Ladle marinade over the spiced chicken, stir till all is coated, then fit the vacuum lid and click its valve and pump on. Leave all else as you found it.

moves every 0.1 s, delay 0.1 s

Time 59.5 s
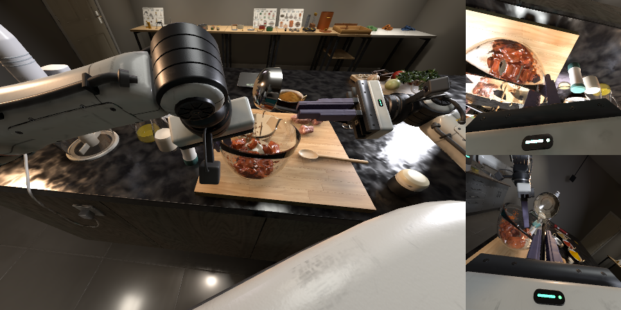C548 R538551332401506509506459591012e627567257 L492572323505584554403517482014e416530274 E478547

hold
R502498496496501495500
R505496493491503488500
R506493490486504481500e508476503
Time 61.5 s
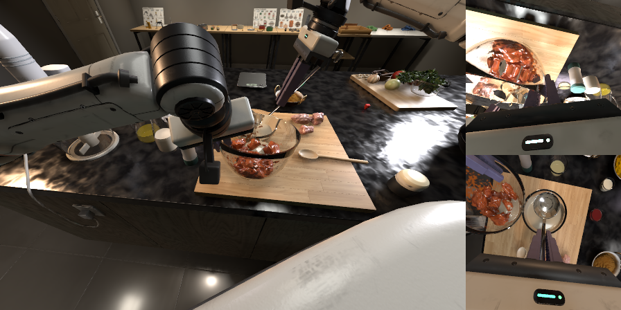C548 R534567357473596502507500600012e605517304 L492572323505584554403517482014e416530274 E478547

R500518498
R499508499500499499500
R499500499500499498500
R498487500500500496500e490487504
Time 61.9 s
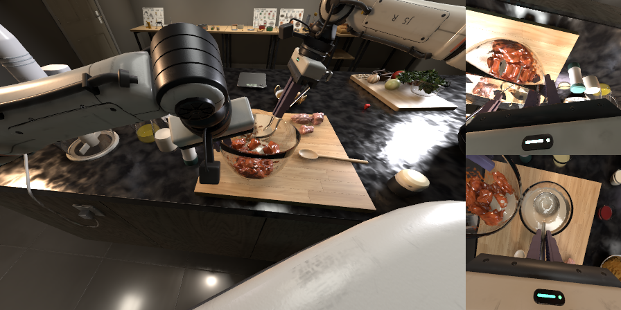C548 R534572357475597501507500600012e604518305 L492572323505584554403517482014e416530274 E478547

R498472501500500494500
R498453502500500494500
R499440501500501495500
R502434500500501497500
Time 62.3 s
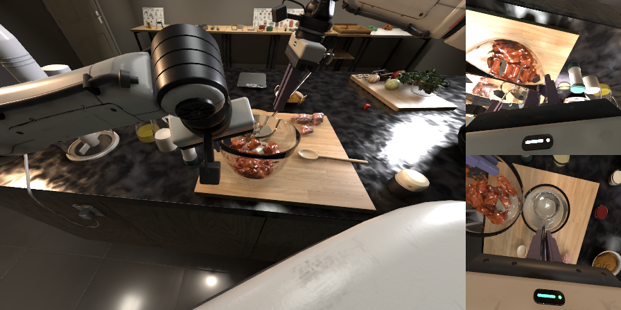C548 R533554357484599500507501600012e596509307 L492572323505584554403517482014e416530274 E478547

R503437497e482473496
R502454484501500501500e497481491
R501474470501500503500e514493487
R501488460501500504500
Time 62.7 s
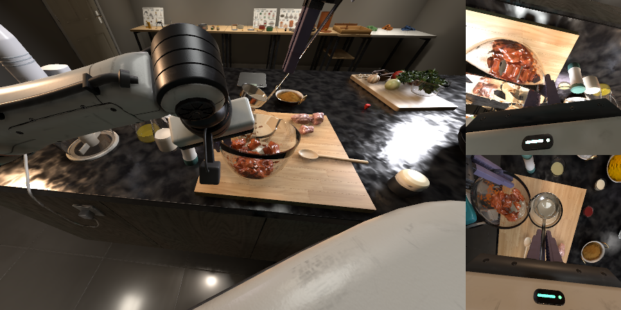C548 R534534353485599501507500600012e594501304 L492572323505584554403517482014e417530274 E478547

R501497454500500506500
R505503454500499512500
R512508459500499519500
R518512465501499526500
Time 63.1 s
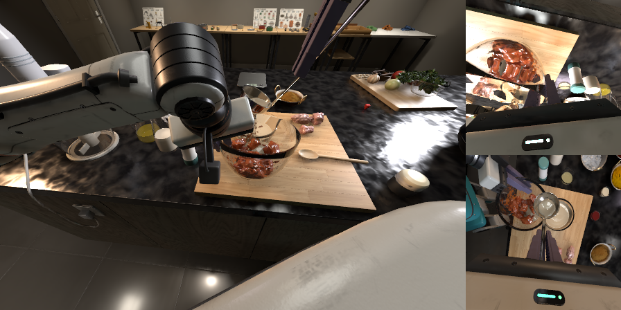C548 R537534332467594503507499600012e612511295 L492572323505584554403517483014e416530274 E478547

R519515472503498531500
R513517485507496532500
R506518498512494531500
R501517505515493530500e514558452
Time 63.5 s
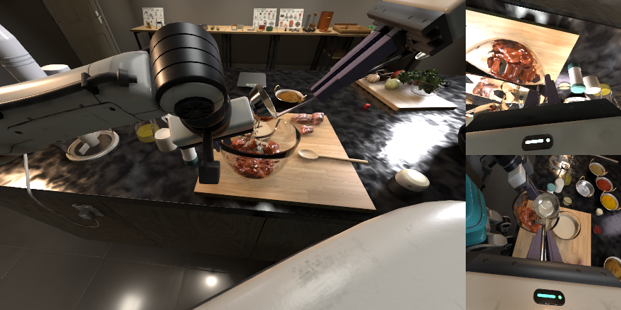C548 R542541325432573508504493600012e629541273 L492572323505584554403517483014e416530274 E478547

R498516508515493530500e505552458
R494514509515493530500e499544466
R492513510515494529500e495537474
R492510510514495525500e492531487
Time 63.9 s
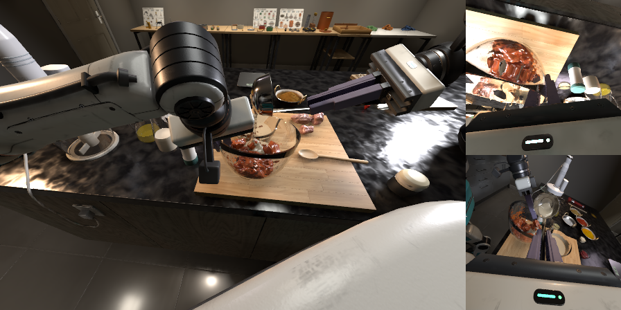C548 R540547329406532511501471596012e629560258 L492572323505584554403517482014e416530274 E478547

R492507508512496520500e493520496
R495504504507498511500e497508499
hold
R500499499500500500500
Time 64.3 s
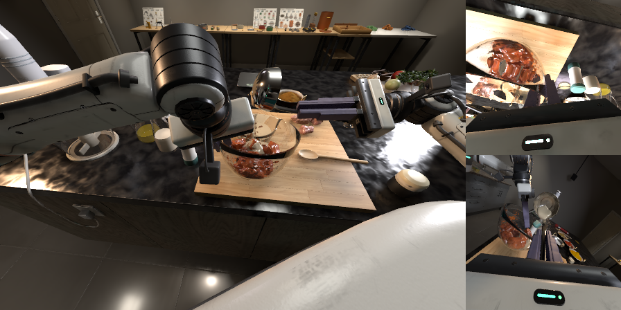C548 R538551332401507509505459591012e628566257 L492572323505584554403517482014e416530274 E478547

R500499499
hold
R500499499500500501500
R500499499
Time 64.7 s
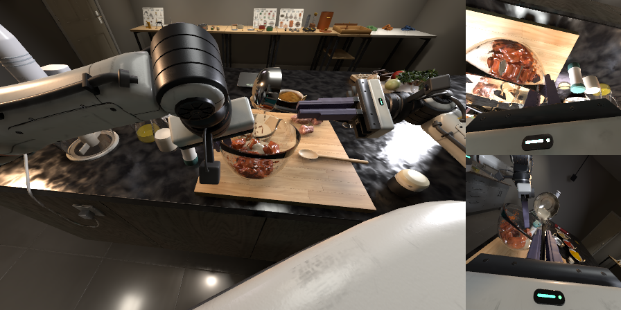C548 R538551332401507509505459591012e628566257 L492572323505584554403517482014e416530274 E478547

hold
hold
hold
hold
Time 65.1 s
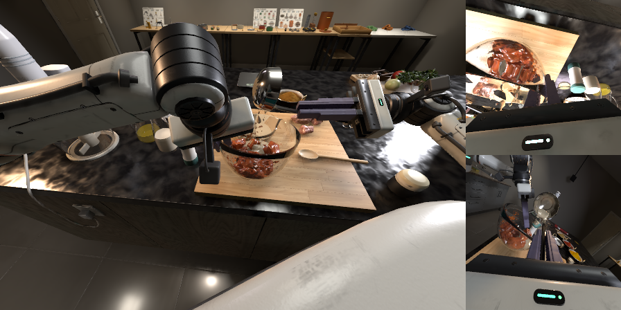C548 R538551332401507509505459591012e628566257 L492572323505584554403517482014e416530274 E478547

hold
hold
hold
hold
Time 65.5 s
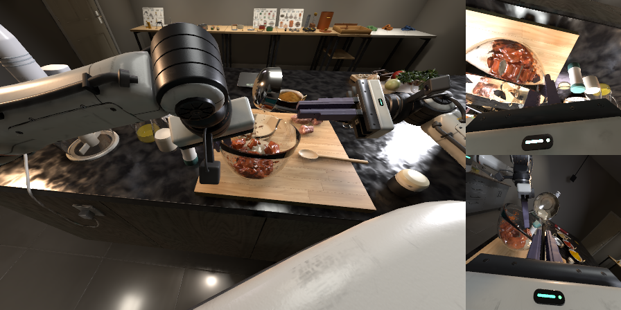C548 R538551332401507509505459591012e628566257 L492572323505584554403517482014e416530274 E478547

hold
hold
hold
hold
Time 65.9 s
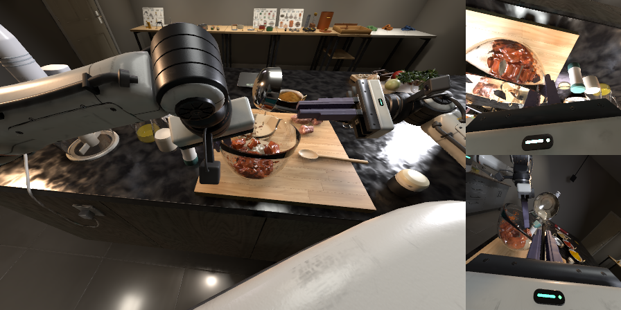C548 R538551332401507509505459591012e628566257 L492572323505584554403517482014e416530274 E478547

hold
hold
hold
hold
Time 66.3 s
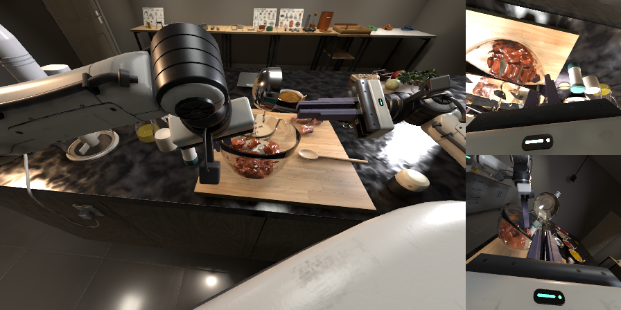C548 R538551332401507509505459591012e628566257 L492572323505584554403517482014e416530274 E478547

hold
hold
hold
hold
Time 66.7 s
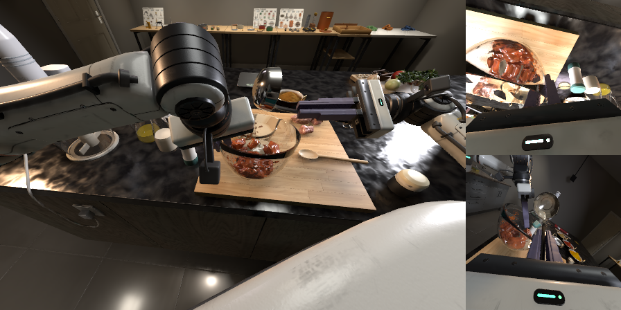C548 R538551332401507509505459591012e628566257 L492572323505584554403517482014e416530274 E478547

hold
hold
hold
hold
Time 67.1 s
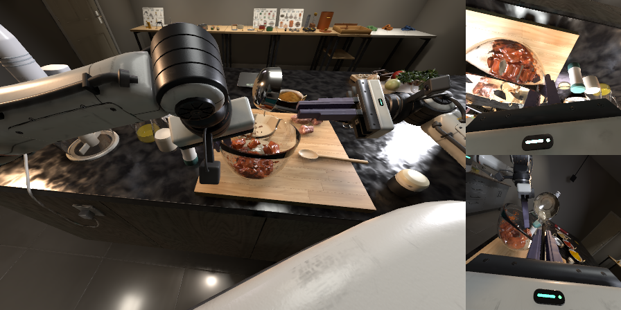C548 R538551332401507509505459591012e628566257 L492572323505584554403517482014e416530274 E478547

hold
hold
hold
hold
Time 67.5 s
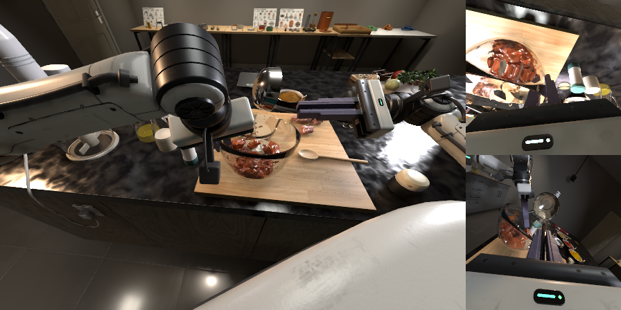C548 R538551332401507509505459591012e628566257 L492572323505584554403517482014e416530274 E478547

hold
hold
hold
hold
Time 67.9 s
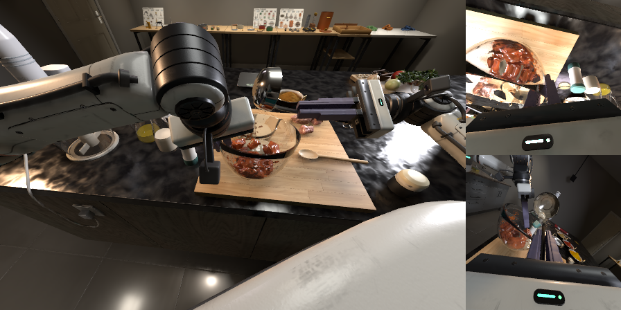C548 R538551332401507509505459591012e628566257 L492572323505584554403517482014e416530274 E478547

hold
hold
hold
R502498497496501495500
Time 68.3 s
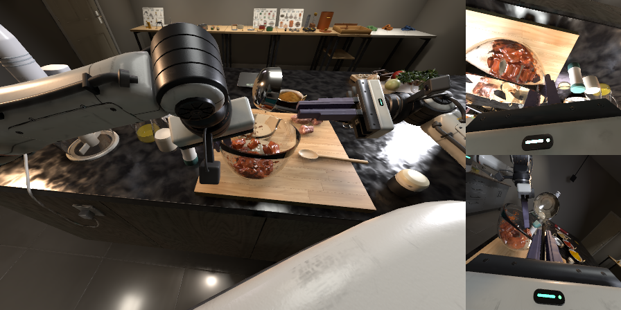C548 R538551332401507509505459591012e628566257 L492572323505584554403517482014e416530274 E478547

R505496494491503488500
R507494490486504481500
R507492488481505476500
R506489489479506474500
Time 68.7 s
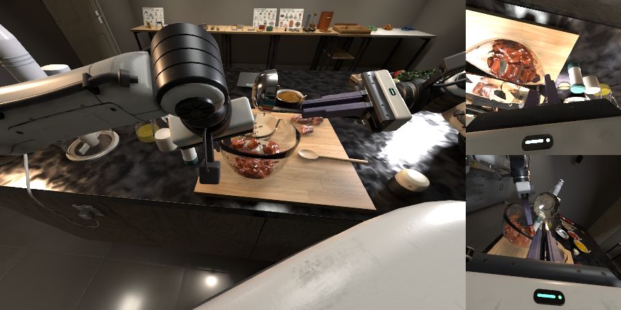C548 R540549329405530511503474596012e631555259 L492572323505584554403517482014e416530274 E478547

R504487493480506474500
R497485505485505473500
R488484519490504472500
R482484533494502471500
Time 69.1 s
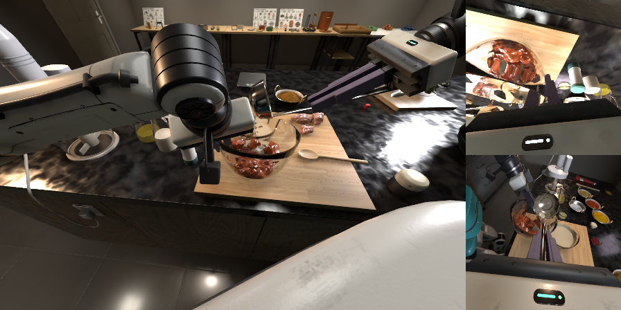C548 R539542331431572505506499600012e627534279 L492572323505584554403517482014e416530274 E478547

R481485542497501473500e453435558
R488487549499500479500e451445544
R497493551500501484500
R501514540501501489500
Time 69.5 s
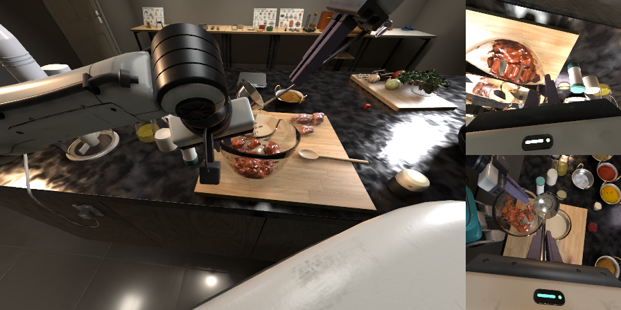C548 R535538348458591501506502600012e606511301 L492572323505584554403517482014e417530274 E478547

R501534525501500493500
R501551511501500496500
R500558503501500498500
R500553498500500499500e511517497
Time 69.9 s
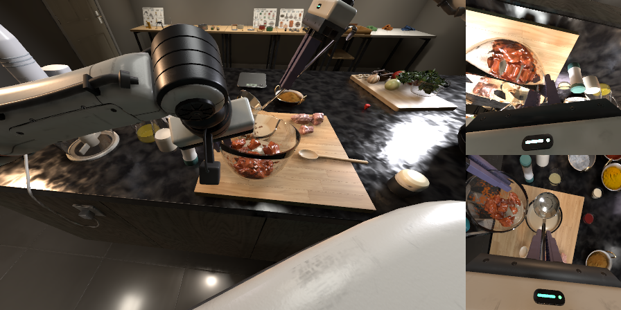C548 R534554358468595502507501600012e605516304 L492572323505584554403517483014e416530274 E478547

R500543497500500499500e507512498
R500529497500500499500e504508499
R500519498500500499500
R500509499500500499500
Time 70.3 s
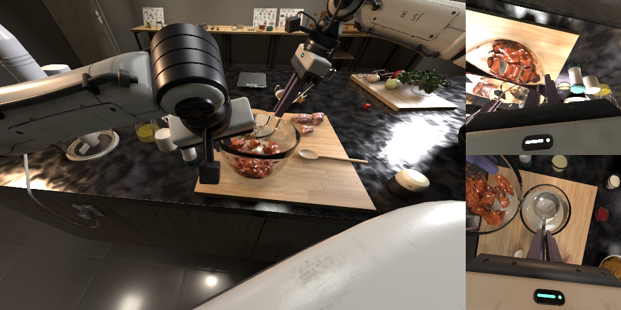C548 R534571357470595502507501600012e607520303 L492572323505584554403517482014e416530274 E478547

R499500499500500498500
R498487499499500495500
R497473501499500493500
R497454502500500493500
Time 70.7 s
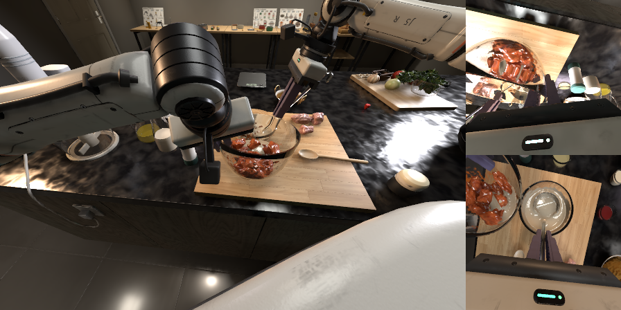C548 R534567357477597500507501600012e602516306 L492572323505584554403517482014e416530274 E478547

R499440501500500493500
R502433500e476468502
R503436497e483471496
R503453485501500501500
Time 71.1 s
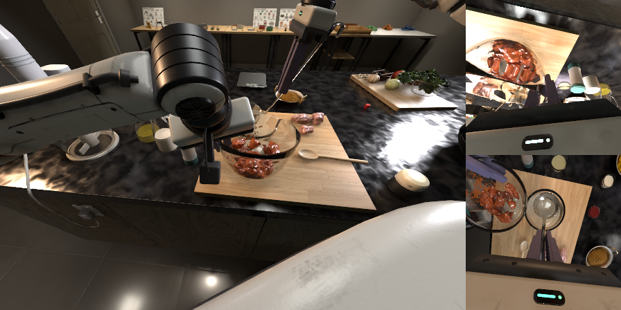C548 R534544357484599500507502600012e593504307 L492572323505584554403517482014e417530274 E478547

R501472472501500502500
R500488461501500504500
R500496454500500506500
R506502454500500511500
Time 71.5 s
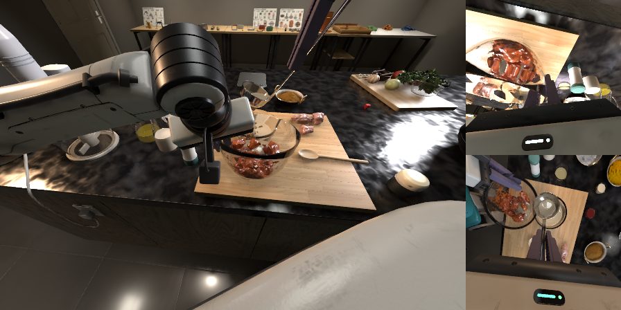C548 R534533344480598502507500600012e601504301 L492572323505584554403517482014e416530274 E478547

R512507458500499518500
R517512464501499526500
R518515472503498530500
R513516485508495531500
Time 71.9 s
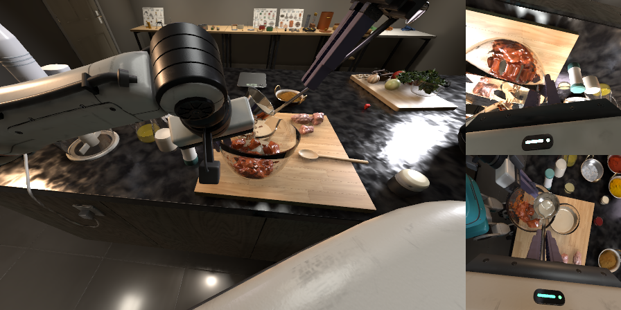C548 R541538326446584505506498600012e623527285 L492572323505584554403517483014e416530274 E478547

R506517498512494531500
R501517505514493530500e515557451
R498516507515493530500e505551458
R494514509516493530500e499544465
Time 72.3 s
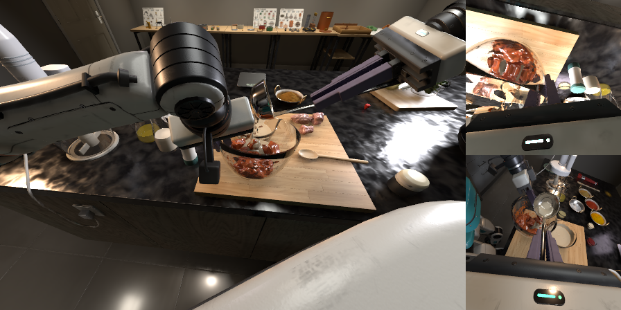C548 R542545327417554511501482598012e631552264 L492572323505584554403517483014e416530274 E478547

R492513510515494529500e495536475
R492510510513495525500e493529488
R493507508511496520500
R495503504507498512500
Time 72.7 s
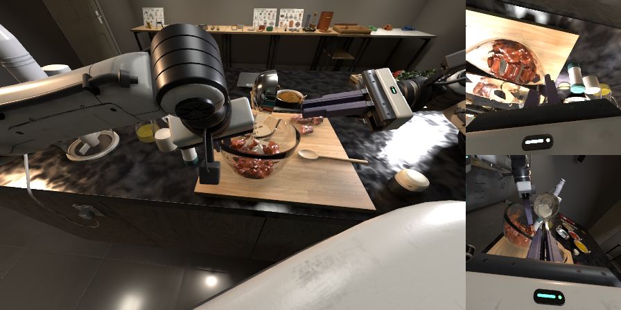C548 R539550331401513509504463593012e628565257 L492572323505584554403517482014e416530274 E478547

R498501501
hold
hold
hold
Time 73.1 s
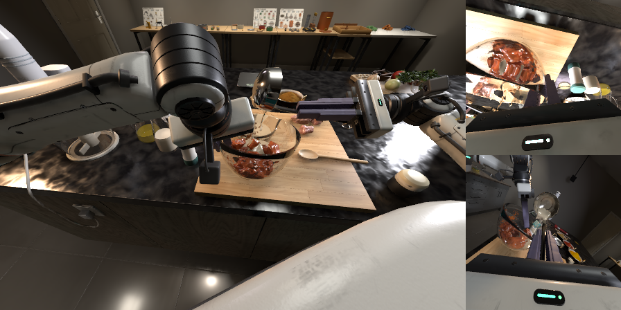C548 R538551332401507509505459591012e628566257 L492572323505584554403517482014e416530274 E478547

hold
hold
hold
R500499499
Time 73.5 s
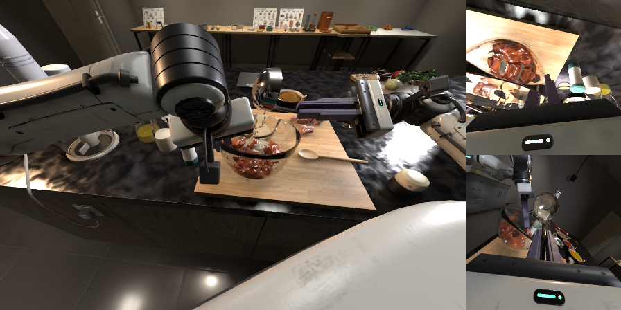C548 R538551332401507509505459591012e628566257 L492572323505584554403517482014e416530274 E478547

hold
hold
hold
hold
